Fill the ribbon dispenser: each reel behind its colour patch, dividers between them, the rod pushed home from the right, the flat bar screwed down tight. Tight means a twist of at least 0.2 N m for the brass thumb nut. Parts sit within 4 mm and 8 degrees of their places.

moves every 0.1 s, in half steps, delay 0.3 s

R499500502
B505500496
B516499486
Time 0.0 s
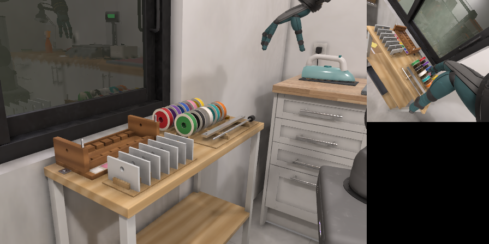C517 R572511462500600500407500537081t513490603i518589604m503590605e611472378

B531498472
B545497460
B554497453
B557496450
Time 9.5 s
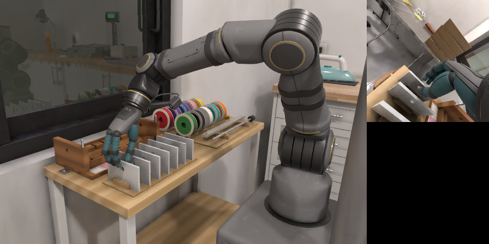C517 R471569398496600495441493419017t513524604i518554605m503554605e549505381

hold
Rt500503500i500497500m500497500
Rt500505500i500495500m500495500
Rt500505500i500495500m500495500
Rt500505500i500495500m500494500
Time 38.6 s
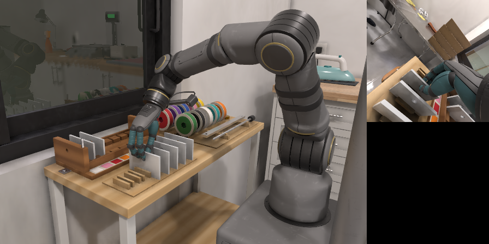C517 R481571411497600496442494419005t513529604i517547605m504547605e547505382

Rt501510496i500494497m500498498
Rt501512496i499493497m500497498
Rt501512496i499492497m500496498
R500498503
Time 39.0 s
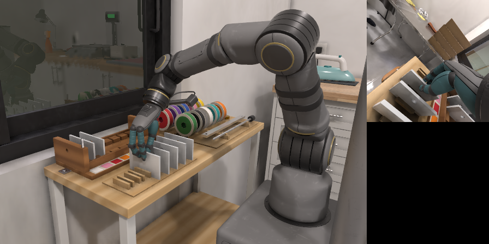C517 R481571411497600496442494419002t513530605i518544606m504545606e547505382

R500494503
R500488503
R500480503
R500472503
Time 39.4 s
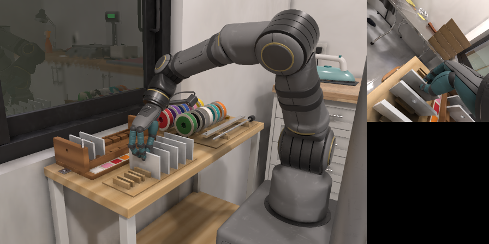C517 R481571411497600496442494419001t513531604i518544605m503545605e547505382

R500462503
R497452503499500502500e508498499
R491438511497504503500e505496507
R476434527492508507500e494494521
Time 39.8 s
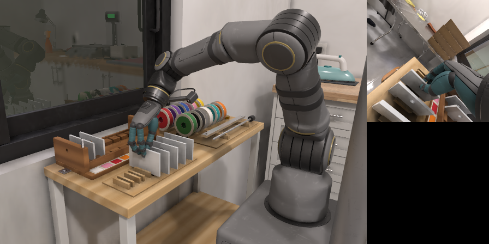C517 R481568411497600495442494419001t513531604i518544605m503545605e548505382

R449446557487514513500e471496549
R425466584479522519500e442508569
R409484604476526524500e422522578
R401494613474530526500e412536581
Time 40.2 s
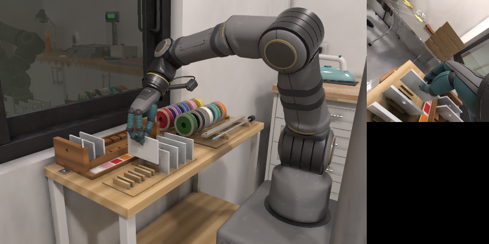C517 R480560413495600494441493420000t513531604i518544605m503545605e549504383

R397502615473530527500e411546582
R406514607474530526500e421552580
R429536582481522521500
R456548552487514513500
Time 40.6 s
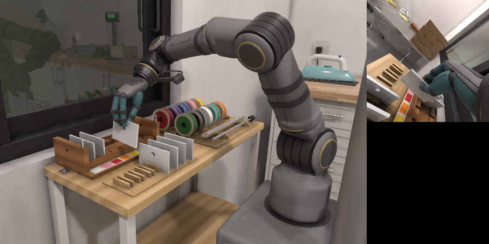C517 R467555426484597484433478429000t513531604i518544605m503545605e538507393

R479542527494508508500
hold
R498510506
hold
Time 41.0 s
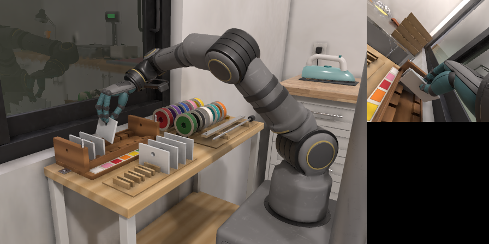C517 R454559439471593476428463441000t513531604i518544605m503545605e527514404

hold
hold
R502500501
R502504501499498502500
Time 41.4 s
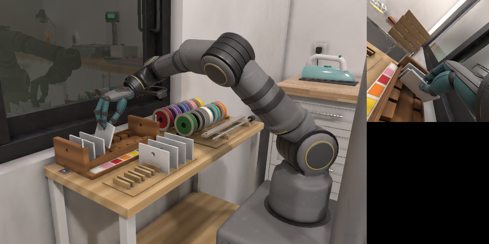C517 R453562440469592476428461443000t513531604i518544605m503545605e526515405

R500510500496498505500
R500514500
R500516500
R502514501499498502500
R500510503499496502500
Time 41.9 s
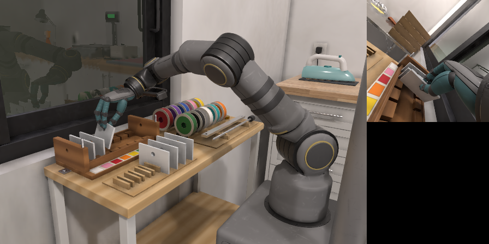C517 R453563440468591475429459443000t513531604i518544605m503545605e526515405

R499504504500488500500
R496502505500474500500
R496500505500464500500
R497500507500464500500
